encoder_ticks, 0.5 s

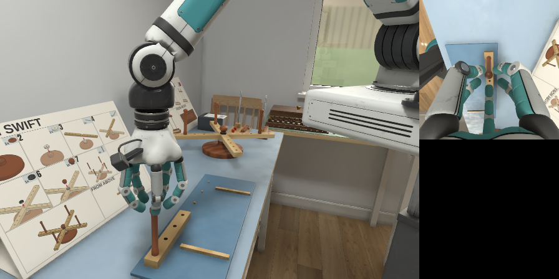R joints -72 44 96 0 39 90, 235 537 147, 0 0 -100, 95 -31 0, 34, tips 0 -24 147, 24 -8 146, 15 21 146, -15 20 147, -24 -8 147. Torso joints 774. Camera -209 736 428, 77 -56 -31, -58 -81 4
1230,2550,3144,2048,2496,3071,34,0,-24,147,24,-8,146,15,21,146,-15,20,147,-24,-8,147,774

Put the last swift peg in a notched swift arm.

1231,2588,3133,2048,2468,3070,17,0,-15,147,16,-5,147,11,15,146,-9,13,147,-15,-4,147,774
